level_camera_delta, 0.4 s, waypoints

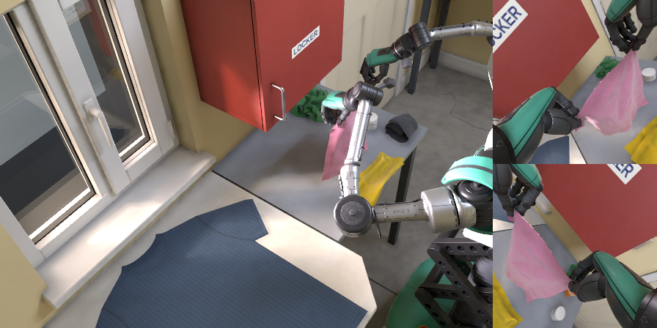R 304 1090 1329, -8 100 6, -94 -9 33, 0, tips 15 43 123, 21 55 125, 4 54 124, -12 50 122, -28 52 109. L 177 1092 1168, -8 100 6, 53 9 -85, 0, tips 14 -40 125, 22 -51 126, 3 -49 126, -12 -47 121, -28 -48 109. Base. Camera 2169, -7 73 68, 100 9 0

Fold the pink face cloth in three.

R490500512500495499500t501504499i499496499m500500500r500500500l500500500 L492500512497495503501t502487496i498507497m500503498r500500500l500499500 B500500500
